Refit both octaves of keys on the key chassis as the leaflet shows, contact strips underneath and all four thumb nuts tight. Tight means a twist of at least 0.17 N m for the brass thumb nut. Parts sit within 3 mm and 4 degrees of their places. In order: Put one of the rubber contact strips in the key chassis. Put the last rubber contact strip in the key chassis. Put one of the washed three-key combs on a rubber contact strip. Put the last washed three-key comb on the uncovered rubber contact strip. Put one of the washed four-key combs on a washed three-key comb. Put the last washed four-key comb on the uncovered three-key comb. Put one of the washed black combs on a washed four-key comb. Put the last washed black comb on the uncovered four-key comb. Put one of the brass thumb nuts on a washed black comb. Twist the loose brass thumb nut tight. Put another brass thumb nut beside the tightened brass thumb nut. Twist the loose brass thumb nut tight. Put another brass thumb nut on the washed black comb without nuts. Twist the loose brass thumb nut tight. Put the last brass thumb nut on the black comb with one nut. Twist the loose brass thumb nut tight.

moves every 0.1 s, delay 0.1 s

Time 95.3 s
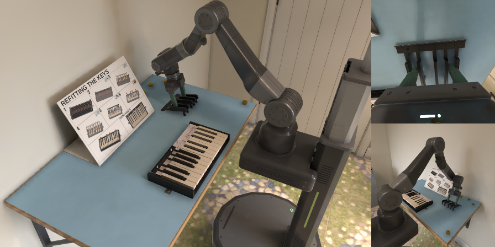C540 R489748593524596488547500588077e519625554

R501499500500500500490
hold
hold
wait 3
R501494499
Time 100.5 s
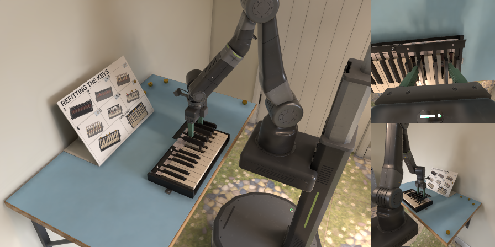C540 R506733521501600500545499589077e551594508

R501515500
R500513500
R501511500
R501509500500500501500
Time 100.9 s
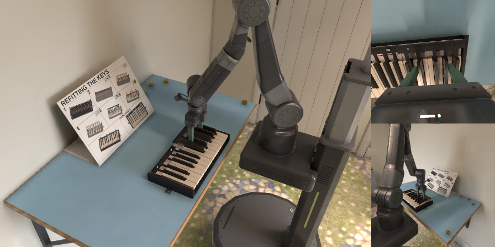C540 R506739521501600499546500589077e545597508

R501508500
R500507500
R501504500
R501501500
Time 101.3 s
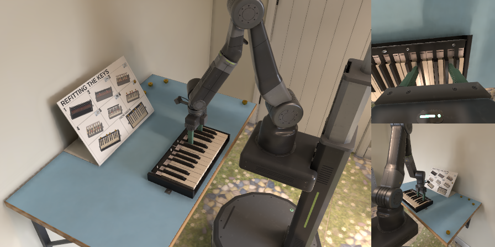C540 R506743521500600500546500589077e541599507

hold
hold
R500500500500500500514
R500500500500500500507
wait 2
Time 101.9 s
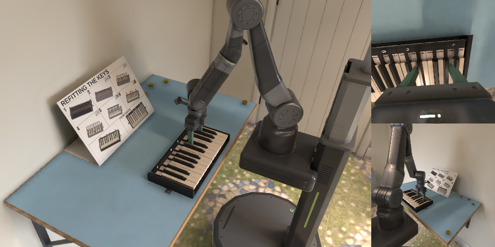C540 R506743520501600500545500589077e540599507

hold
hold
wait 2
R501493501
R502486501
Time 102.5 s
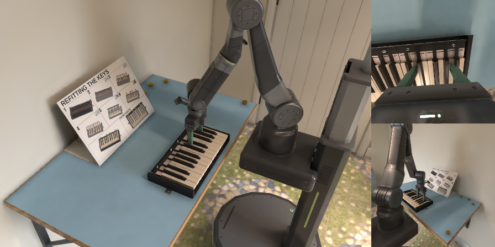C540 R506743520500600500546500589084e540599507

R506478506500501500500
R511474513500504500461
R521478526500508500500
R531486537500511500500
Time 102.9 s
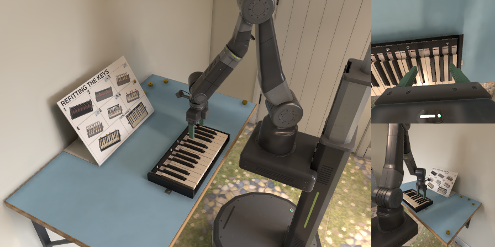C540 R509734523500600500548500588084e550594509

R536493544500512500500
R539497547500513500500
R540499549501514500500
R540500549501514499500
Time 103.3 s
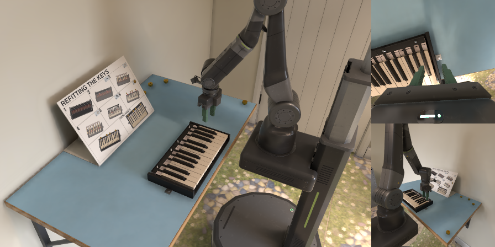C540 R523730541500600499562501578045e561591517

R540501548501514499500
R539501549501514500500
R539500549501514500500
R539500549501514499500
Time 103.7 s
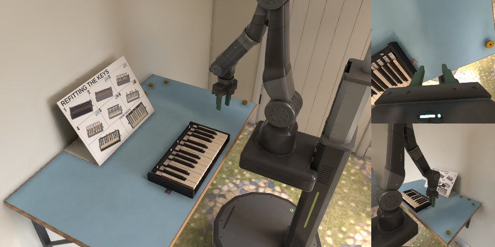C540 R539731561499600499577501564045e566591526

R540500548501514499500
R540501548501514499500
R539504548501514499500
R536509546501513499500
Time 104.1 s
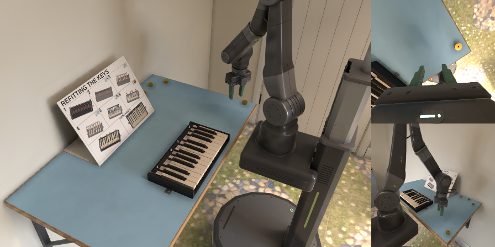C540 R556731582499600499588501547045e570592537

R529518536501510499500
R520526525501507499500
R511526513501504499500
R504521505
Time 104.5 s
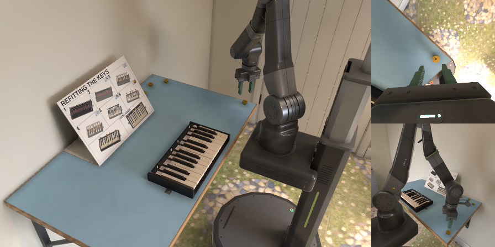C540 R569738597499600499594501533045e571598553

R501512500
hold
R500500499
hold
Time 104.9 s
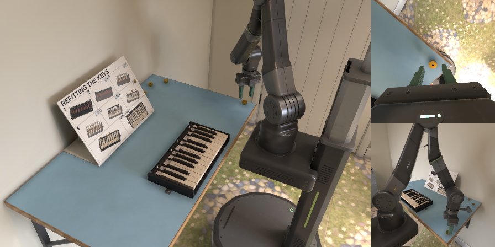C540 R570744599500600500595500532045e569601560

hold
hold
hold
R500499498
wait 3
R499504498
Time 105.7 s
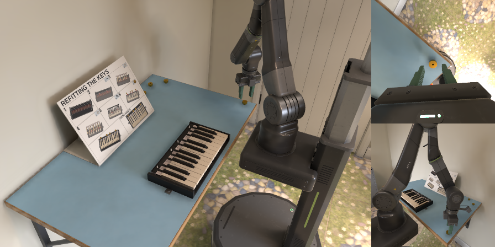C540 R570743598500600500595500532045e569601560

R499509497
R500514497
R500517498
R500516499500501500500
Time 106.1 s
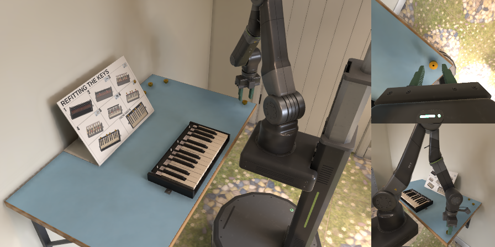C540 R570747598500600500595500532045e567603563

R500512499
hold
R500501499
hold
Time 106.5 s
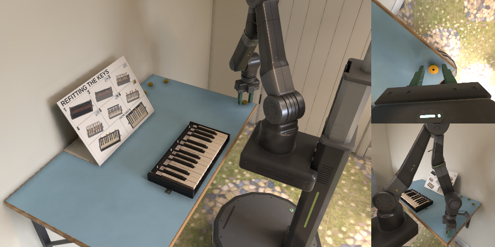C540 R570752598500600500595500531045e565606568

R500499499500500500460
R500499499500500500460
R500499499500500500460
hold
R500500499500500500460
R500500499500500500476
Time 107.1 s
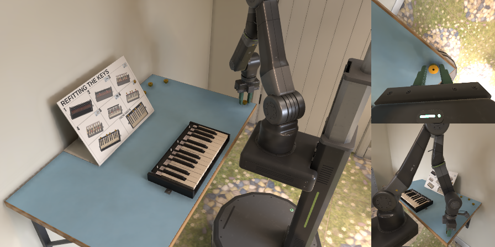C540 R569752598500600500595500531024e565606568

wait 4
R500491500
R500481500
R500468499501499500500
R498460497500496500500
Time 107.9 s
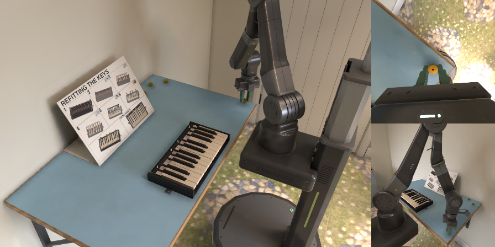C540 R569749598500600499595500531024e566604564

R491461490500485500500
R483469484500472500500
R476481478500460500500
R472491476500453500500
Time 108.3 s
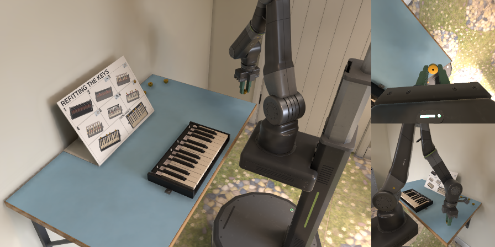C540 R566733594500600500586500551024e571595547

R470497474499450500500
R470499474499450500500
R470500474500450501500
R470500474500449501500
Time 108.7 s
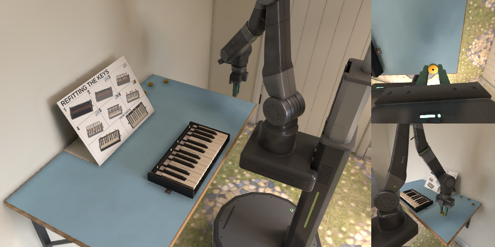C540 R553731584501600500531500595024e568593539

R470500474500449501500
R470500474499450500500
R470500474499450500500
R469500474500450501500
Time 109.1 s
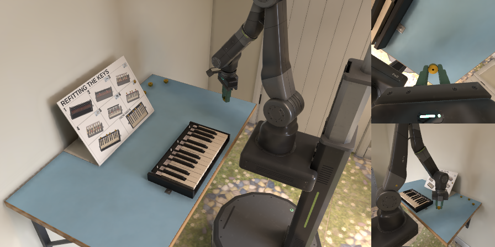C540 R541731573501600500458500591024e563592532

R470500474500450501500
R470500474500450501500
R470500475499450500500
R469500475499449500500
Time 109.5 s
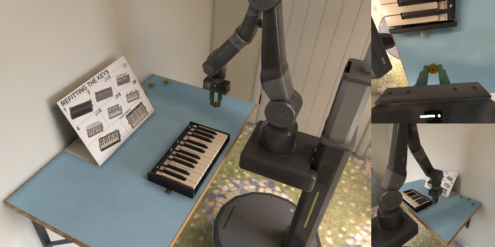C540 R528731562500600501408500538024e559593527

R469500474500449501500
R470500474500450501500
R470499475500450500500
R470500475499450500500
